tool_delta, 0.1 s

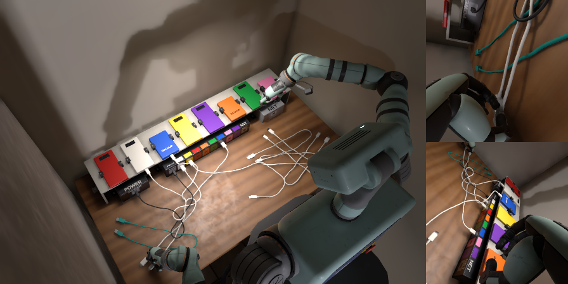R 239 1030 839, -3 100 9, -94 0 -33, 10, tips 15 24 90, 14 55 91, 5 37 63. L -178 1257 296, -35 88 -33, 69 0 -73, 2, tips 15 -28 90, 16 -49 91, 5 -36 56. Base. Camera 2074, 2 84 54, 100 -2 0

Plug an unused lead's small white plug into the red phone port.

R500500500500500500499t500500500i500501500m500500501 L499500497500500500498t501495498i500504499m500500498
